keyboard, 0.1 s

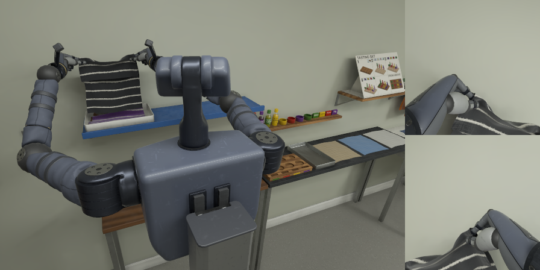R -323 200 1185, -93 23 30, 20 -38 90, 0, tips 15 39 125, 16 52 126, 7 45 63, -10 43 56, -22 42 51. L -526 200 1108, 49 23 84, 75 37 -55, 0, tips 15 -40 126, 17 -53 126, 7 -45 63, -10 -43 56, -22 -42 51. Base. Camera 1816, 0 45 89, 100 1 0

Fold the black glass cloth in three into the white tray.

R> a4 f1 w8 L> a3 f1 w7
